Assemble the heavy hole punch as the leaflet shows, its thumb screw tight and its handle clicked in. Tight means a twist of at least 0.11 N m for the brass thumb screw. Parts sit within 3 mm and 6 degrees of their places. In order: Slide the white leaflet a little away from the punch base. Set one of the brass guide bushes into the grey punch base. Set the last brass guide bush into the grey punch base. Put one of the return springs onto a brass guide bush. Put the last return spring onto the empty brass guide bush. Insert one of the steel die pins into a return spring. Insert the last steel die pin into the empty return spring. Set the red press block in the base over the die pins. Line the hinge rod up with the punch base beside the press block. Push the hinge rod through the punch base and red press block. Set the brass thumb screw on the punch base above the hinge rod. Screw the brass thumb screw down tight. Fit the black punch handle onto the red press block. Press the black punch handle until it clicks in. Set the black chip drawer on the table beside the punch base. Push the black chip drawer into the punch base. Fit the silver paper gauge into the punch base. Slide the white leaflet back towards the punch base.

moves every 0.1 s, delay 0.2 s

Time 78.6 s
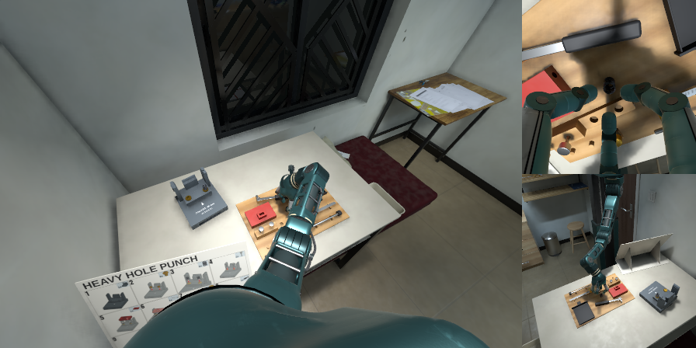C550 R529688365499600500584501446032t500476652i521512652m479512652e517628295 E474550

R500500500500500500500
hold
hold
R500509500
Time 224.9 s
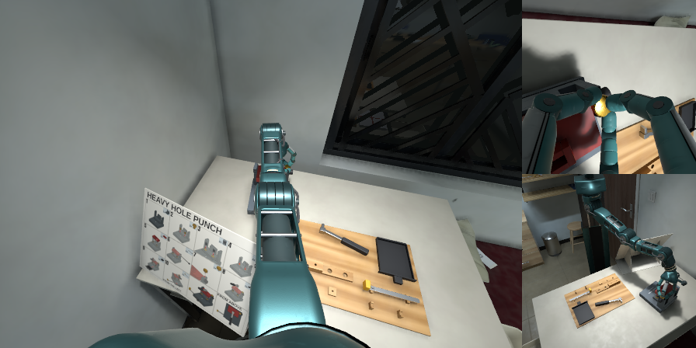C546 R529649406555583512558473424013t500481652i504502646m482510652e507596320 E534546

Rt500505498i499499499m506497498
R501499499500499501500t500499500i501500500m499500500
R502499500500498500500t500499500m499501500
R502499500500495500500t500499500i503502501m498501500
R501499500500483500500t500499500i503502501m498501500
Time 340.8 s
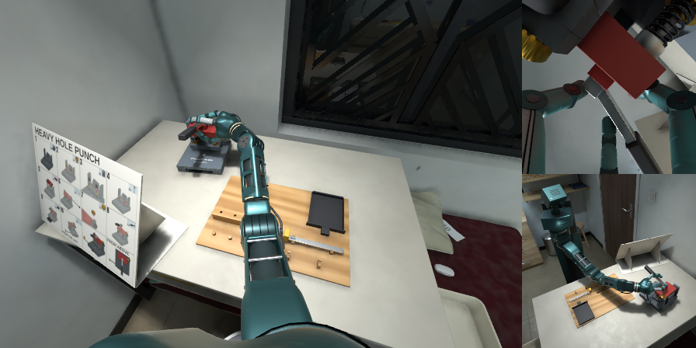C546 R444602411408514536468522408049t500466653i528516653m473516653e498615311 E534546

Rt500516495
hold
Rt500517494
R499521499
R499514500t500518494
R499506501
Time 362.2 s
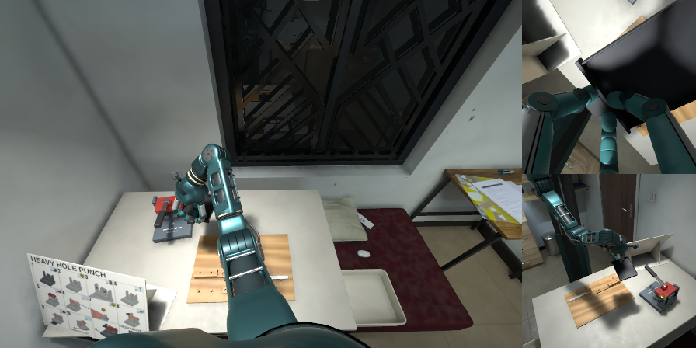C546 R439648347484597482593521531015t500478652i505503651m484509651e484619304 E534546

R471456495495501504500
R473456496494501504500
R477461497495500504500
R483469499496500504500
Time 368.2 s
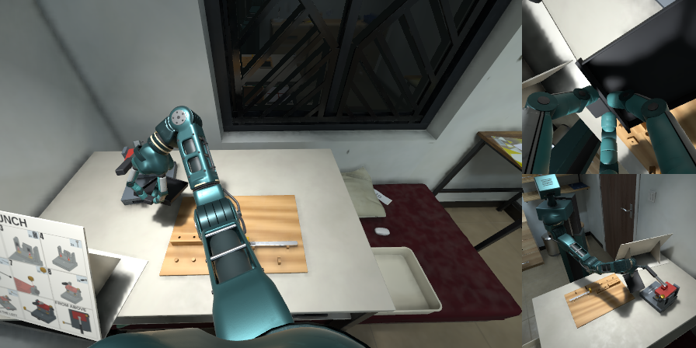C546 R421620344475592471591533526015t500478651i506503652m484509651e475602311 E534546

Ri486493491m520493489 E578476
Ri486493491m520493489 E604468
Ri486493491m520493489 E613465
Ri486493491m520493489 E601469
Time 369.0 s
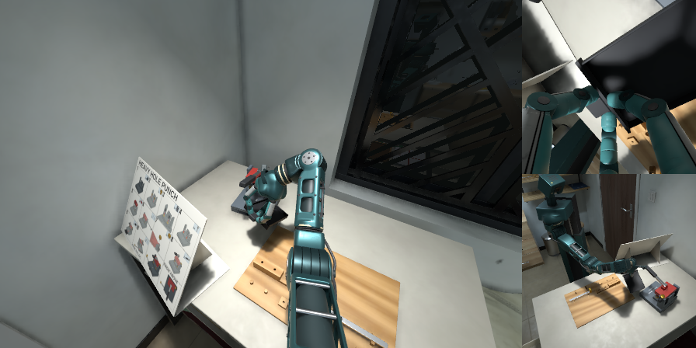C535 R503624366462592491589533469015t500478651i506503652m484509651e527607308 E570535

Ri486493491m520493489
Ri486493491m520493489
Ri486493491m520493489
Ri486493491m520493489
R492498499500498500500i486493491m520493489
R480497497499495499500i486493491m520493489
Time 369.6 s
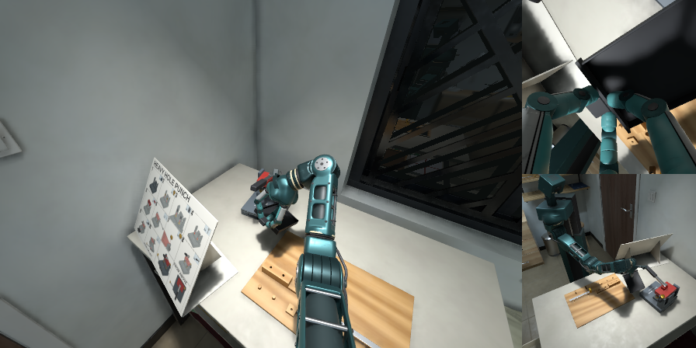C535 R505625366462592492588533467015t500478651i506503652m484509651e529607308 E571534

R466495496498492499500i486493491m520493489
R456494495498490499500i486493491m520493489
R452498496499488498500i486493491m520493489
R453506499499487497500i486493491m520493489
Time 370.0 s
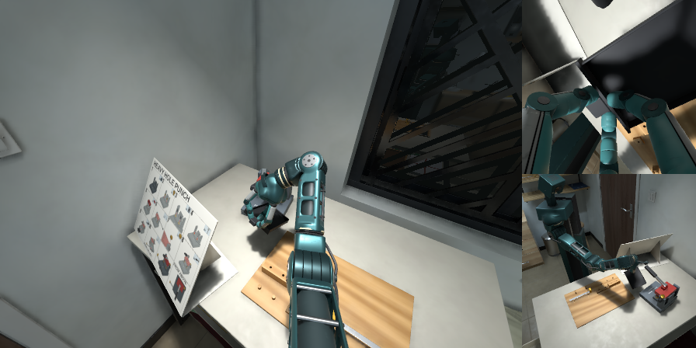C535 R492623365464592486592532476015t500478651i506503652m484509651e521605310 E571534

R464519503500487495500i486493491m520493489
R480535507502488493500i486493491m520493489
R497544508504490491500i486493491m520493489
R510545506505492489500i486493491m520493489
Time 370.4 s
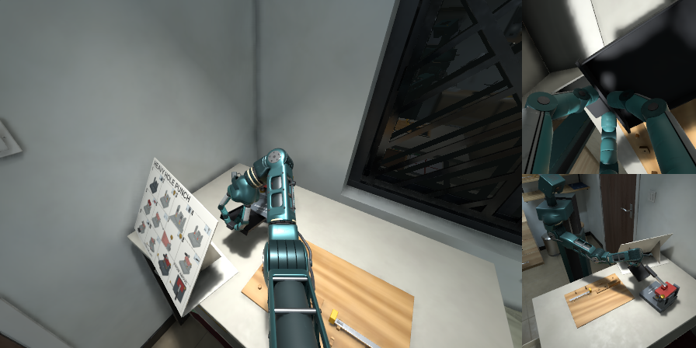C535 R478631366475595480597524494015t500478651i506503652m484509651e510599313 E571534

R514538504505494490500i486493491m520493489
R512529503504496492500i486493491m520493489
R508518502503497494500i486493491m520493489
Ri486493491m520494489
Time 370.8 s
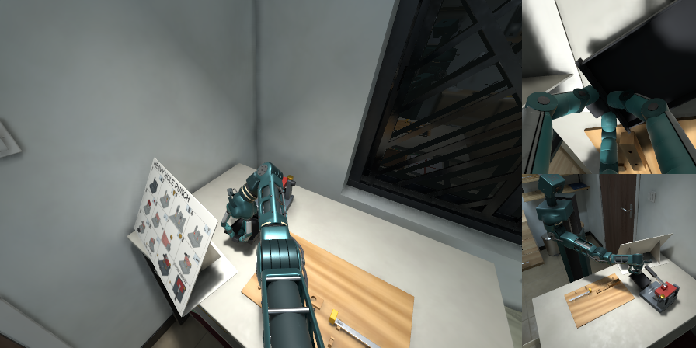C535 R482647368490598484599511504015t500478651i506503652m484509651e508601312 E571534

R501501500i486493491m520494489
Ri486493491m520494489
Ri486493491m520494490
R501499502501501501500i486493491m520494490
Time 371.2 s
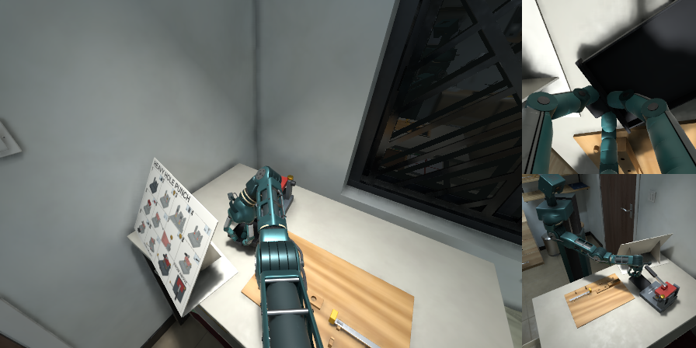C535 R483649368493599485600508506015t500478651i506503652m484509651e508601312 E571534

R503498504502503501500i486493491m520494490
R503498503502503501500i486493491m520494490
R502499501i486493491m520494490
Ri486493491m520494490
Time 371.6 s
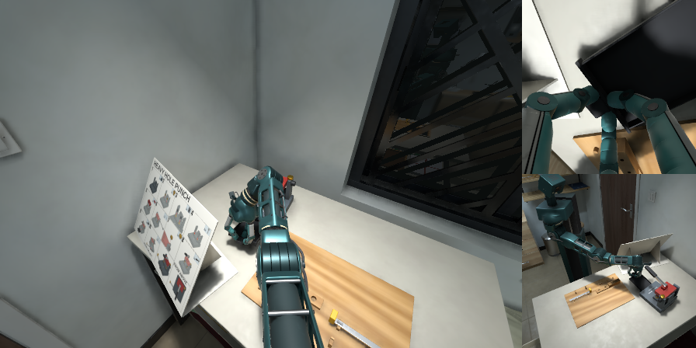C535 R484649369491599487600509503015t500478651i506503652m484509651e509602311 E571534

Ri486493491m520494490
Ri486493491m520494490
R500500501i485493491m520494490
R501500501t501514494i485493491m520494490
R501500502t501514494i485493491m520494490
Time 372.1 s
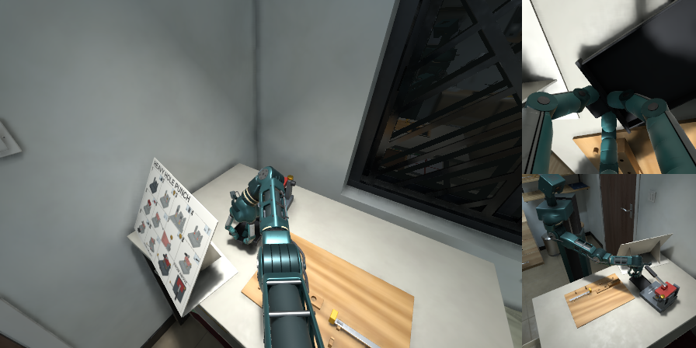C535 R484649369491599487600510503015t500478651i506503652m484509651e509602312 E571534

R501500502t501514494i485493491m520494490
R501498502t501514494i485493491m520494490
R501496501t501514494i485493491m520494490
R501497501501500499500i485493490m520494489
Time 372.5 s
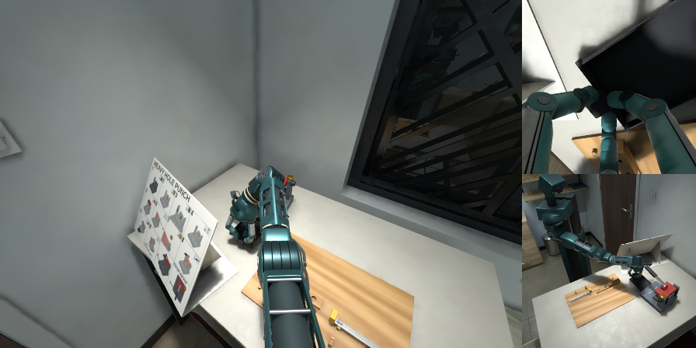C535 R485649370491599487600510503015t500478651i506503652m484509651e509600312 E571534

R501501501502500498500i485493490m520494489
R500503500503500499500i485493490m520494489
Rm520494490
Rm520494490
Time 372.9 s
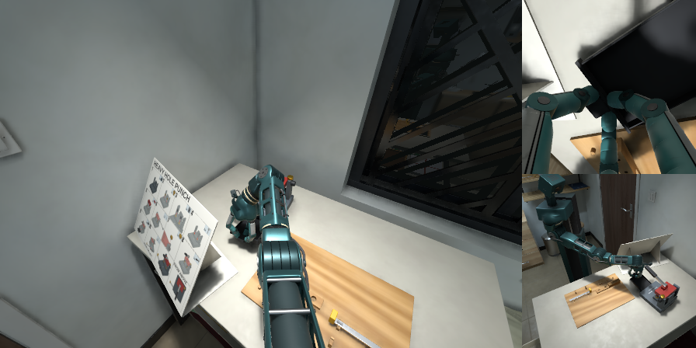C535 R485649370492599490600508503015t500478652i506503652m484509651e509602312 E571534

Rm520494490
Rm520494490
R500503500502500498500m520494490
R499508499505500497500i485492490m520494490
R499511498508500496500i485493491m520494490
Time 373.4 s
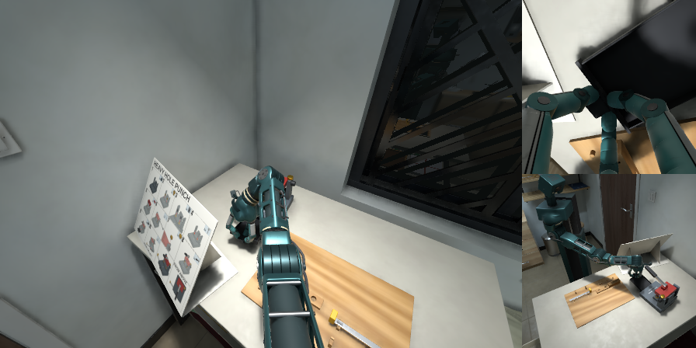C535 R485649370493599491600507503015t500478652i505503652m484509651e508604311 E571534

R499512498508500496500m520494490
R500510498507500497500i485493490m520494490
R500508499506500497500t501514493i485492490m520494490
R500505500504500498500t501514493i485492490m520494490
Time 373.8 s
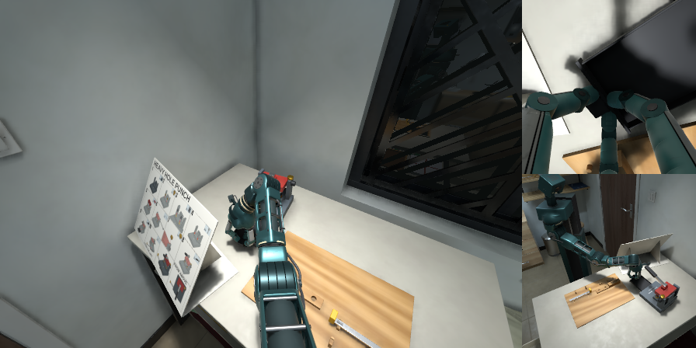C535 R485654370498600502600502503015t500478652i505503652m484509651e507614306 E571534

R501502502t501514493i485493490m520494490
R502500503t501514494i485492490m520494490
R502500503t501514494i485492490m520494490
Rt501514494i485492490m520494490
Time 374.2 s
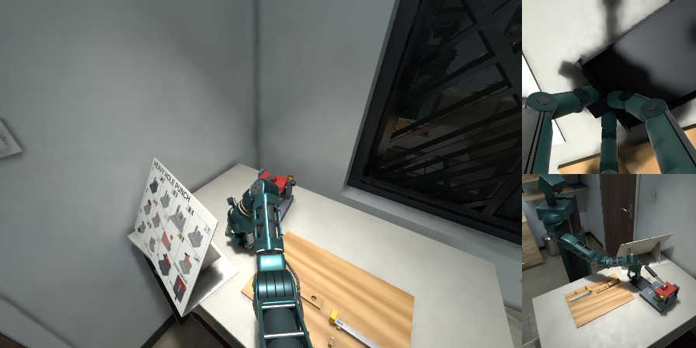C535 R485655371500600505600500503015t500478651i505503652m484509651e506616305 E571534

Rt501514494i485492490m520494490
Ri485492490m520494490
Ri485492490m520494490
Rt501514493i485492490m520494490
R501500501t501514493i485492490m520495490
R502500504i485492490m520495490
R503500506t501514494i485492490m520495490
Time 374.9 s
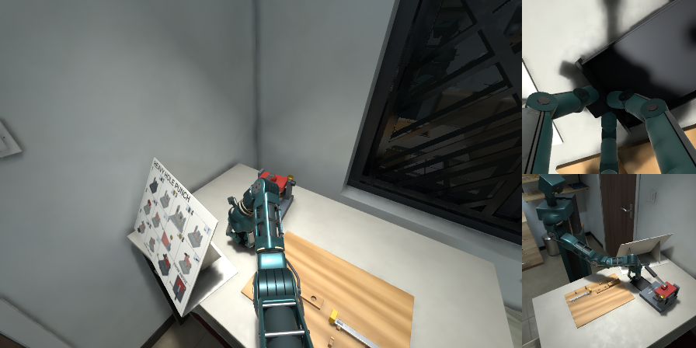C535 R485656371500600505600500503015t500478651i505503652m484509651e507615305 E571534

R503500506t501514494i485492490m520495490
R502500504t501514494i485492490m520495490
R501499502i485492490m520495490
Ri485492490m520495490
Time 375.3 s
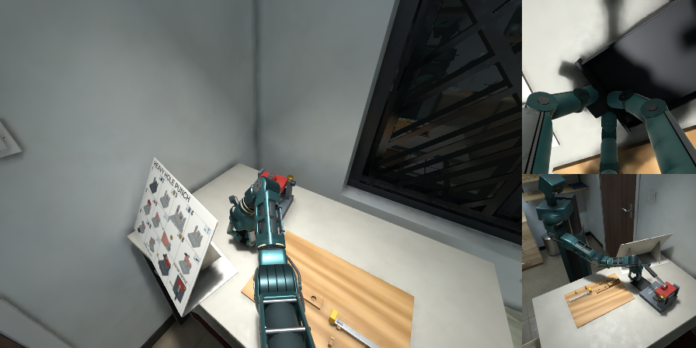C535 R486656373500600505600500503015t500478651i505503652m484509651e507612307 E571534

Ri485492490m520495490
Rt501513494i486493491m518493491
Rt500506497i493496496m509498496
Rt500499500i500500501m500500501
Ri501500500m499500500
R499499500t500499500i501501500m499501500
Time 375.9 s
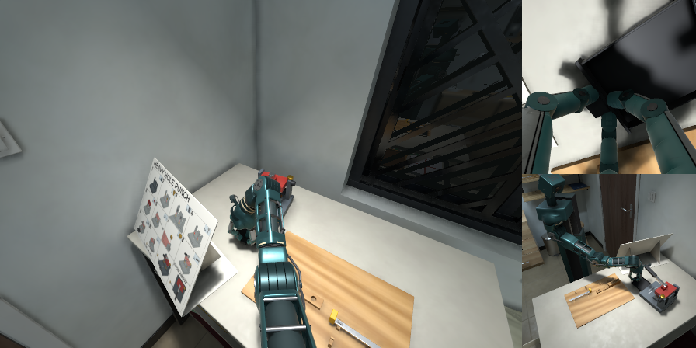C535 R487655374500600505600500503016t500478651i506503652m483510651e507612307 E571534

Rt500498500i502501499m499501499
Rt500497499i503502499m498501499
Rt500492500i511506500m492504500
R500499500i515509501
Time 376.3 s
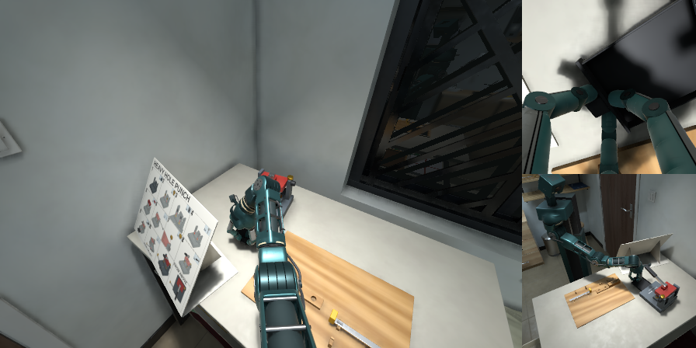C535 R486655374500600505600500503020t500475652i508504652m481511651e507612307 E571534

R500499500502500499500t500497501i514508501m495503501
R499499499505500497500t500501501m499500501
R499500498508499495500t500503501
R499499499509499494500
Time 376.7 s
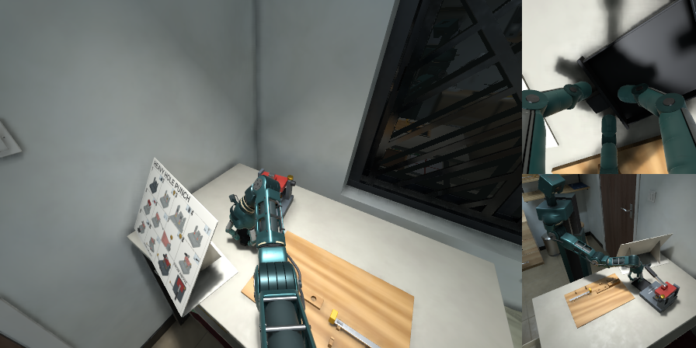C535 R486655374501600507600499503040t500469652i522513653m475515652e506614306 E571534

R499499499510499494500
R499499499510499494500
R499500499510499494500
R500499501510499494500
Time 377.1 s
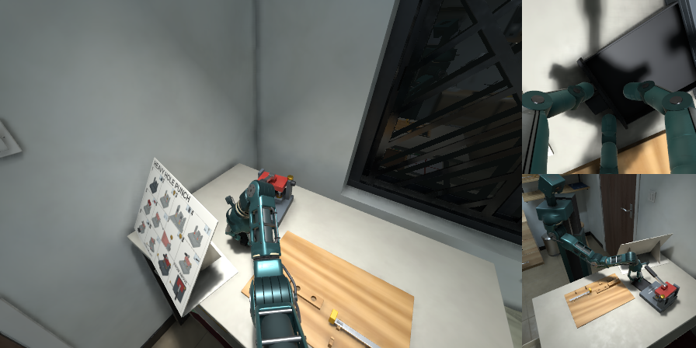C535 R486655374509597521599490504040t500471653i524514653m475514652e504622301 E571534

R501499504511500493500
R504499508512500493500
R505500510513500493500
R506500512514500493500
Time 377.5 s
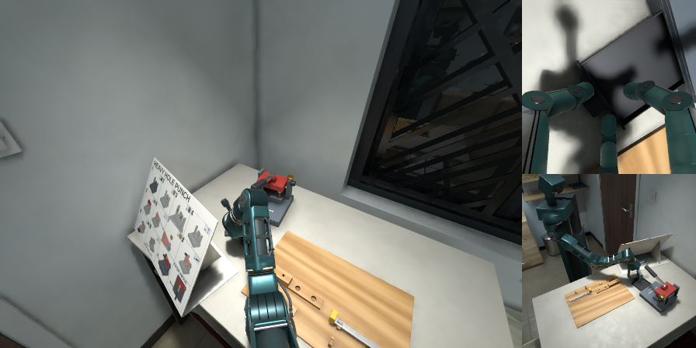C535 R486654375518592536598480502041t500472653i524514653m475515653e501628296 E571534

R506501511514500493500
R506500511514500494500
R505499511514500494500
R505500512514500493500
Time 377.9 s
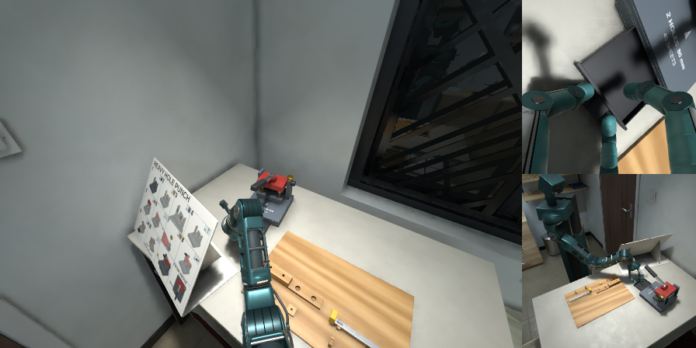C535 R489654380527581553595470497040t500472653i524514653m475514653e500633291 E571534

R508501517511500494500
R512500524506500497500
R513500525
R511500521
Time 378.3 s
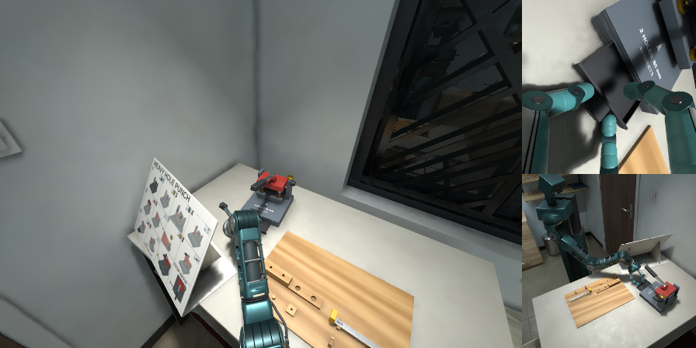C535 R492653387533568566592463491040t500472653i524514653m475514653e501634289 E571534

R508500516
R506499512
R504499507
hold
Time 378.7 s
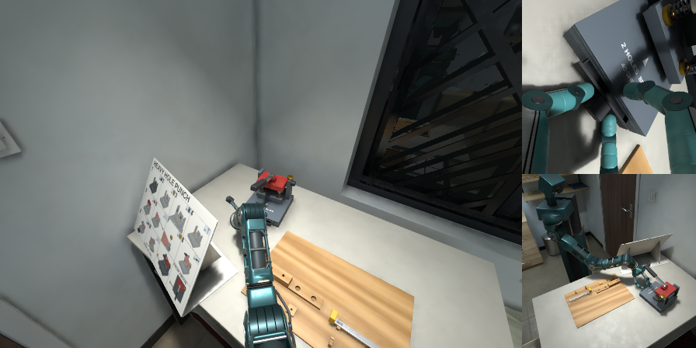C535 R497653396533567566592463491040t500472653i524514653m475514653e502629294 E571534

hold
R497495492t500501500i499499500
R494490483500500500500m502499500
R501484477498502501500m501499500
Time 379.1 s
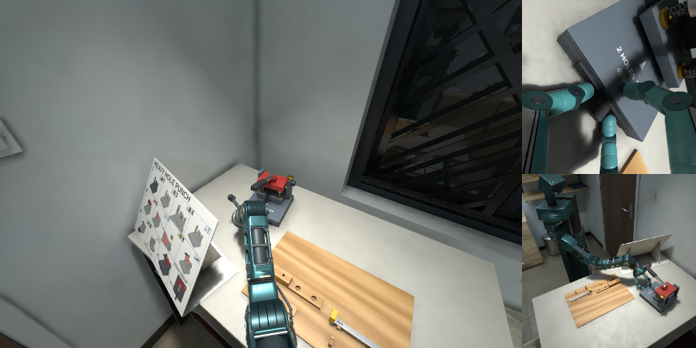C535 R497653396533567566592463491040t500472653i524514653m475514652e502630294 E571534

R513477476497504503500
R524473476497506504500
R531471476497507504500i501500500
R534470478496509505500
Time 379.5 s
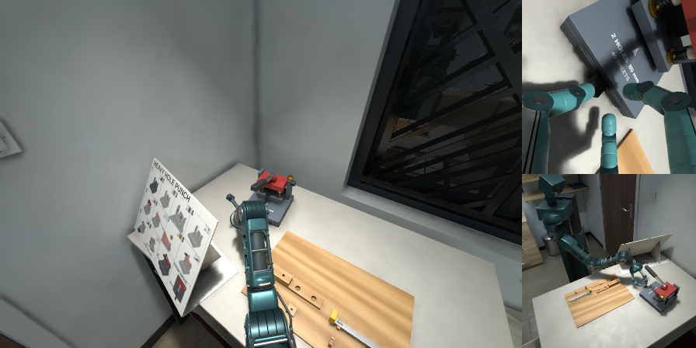C535 R499645387533570563593466489038t500473653i523513653m476514652e504632292 E571534

R535470479495510506500
R536473482494511507500
R536479484493513507500
R534495485493514508500
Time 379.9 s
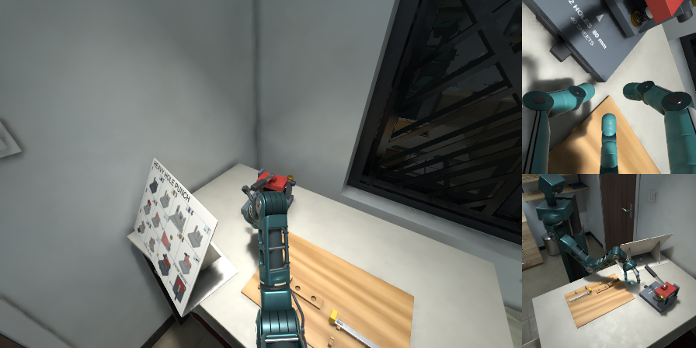C535 R513633377535576555594472479038t500473653i524514653m476514652e511630295 E571534

R529511484494514508500
R522526480494512506500
R515532478495510505500
R510530480497507503500
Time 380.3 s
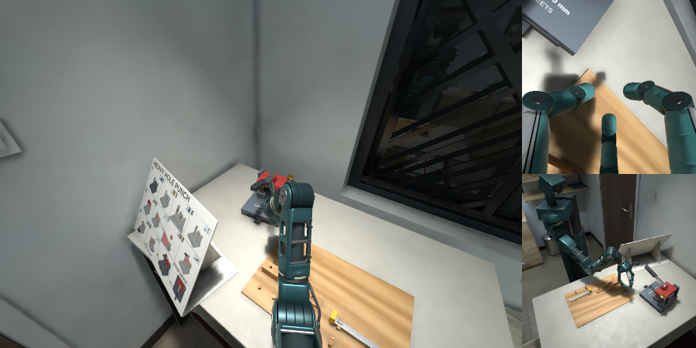C535 R526634370535584541591480463038t500473653i524514653m476514652e518630293 E571534

R507522485498505502500
R504512492
hold
hold
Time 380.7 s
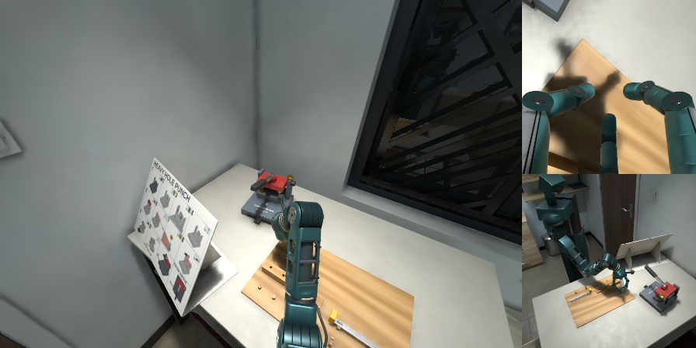C535 R531645362535588534588482455038t500473653i524514653m476514652e519637287 E571534

hold
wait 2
R500498500
R500494500e500494500
R500488500e500488499
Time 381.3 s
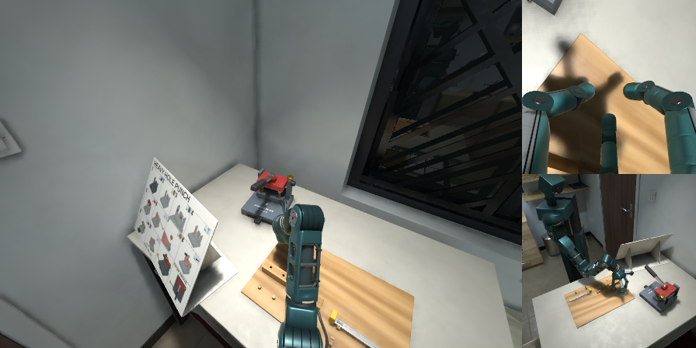C535 R531645362535588534588482455038t500473653i524514653m476514652e519636287 E571534

R500484500e500483499
R500481499e500481500
R500476500e500478502
R500473500e501477503
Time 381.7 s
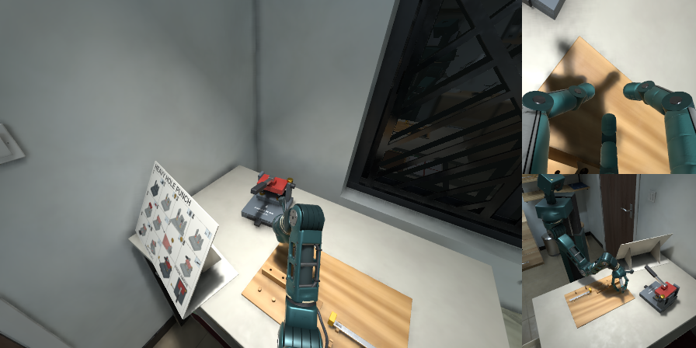C535 R531645362535588534588482455038t500473653i524514653m476514652e519635287 E571534

R500476500e500478502
R500480500e500480500
R500480500e500480499
R500479500e500479500
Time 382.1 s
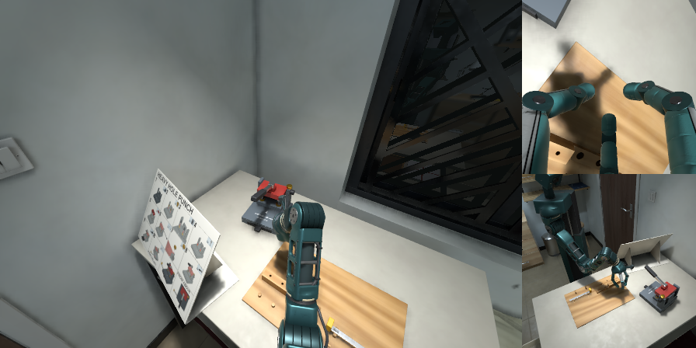C535 R531643362535588534588482455038t500473653i524514653m476514652e519635288 E571534

R500478500e500479500
R500480500e500479500
R500479500e500479500
R500480499e500480499
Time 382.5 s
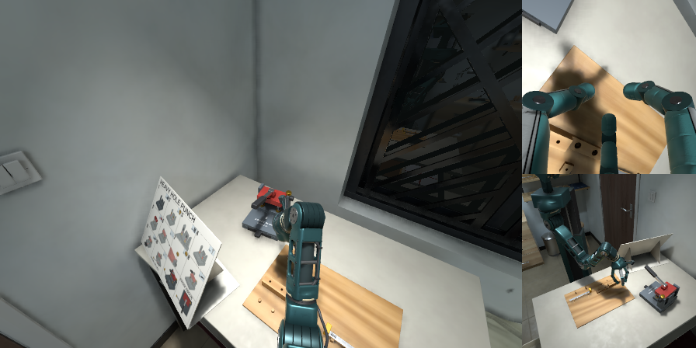C535 R531643362535588534588482455038t500473653i524514653m476514652e519634288 E571534

R500480500e500480499
R500479500e500479500
R500479500e500479500
R500478500e500479500
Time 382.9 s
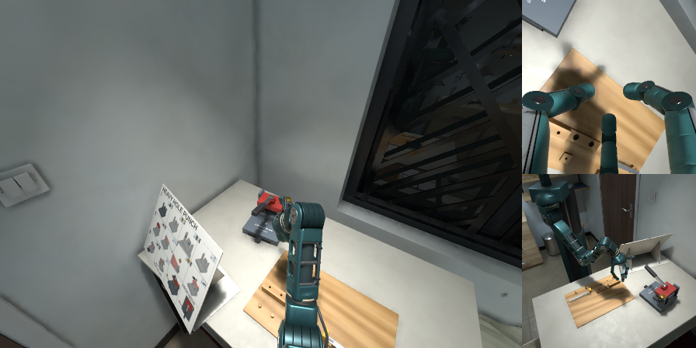C535 R531644362535588534588482455038t500473653i524514653m476514652e519635288 E571534

R500480500e500480499
R500479500e500479500
R500479500e500479500
R500479500e500479500
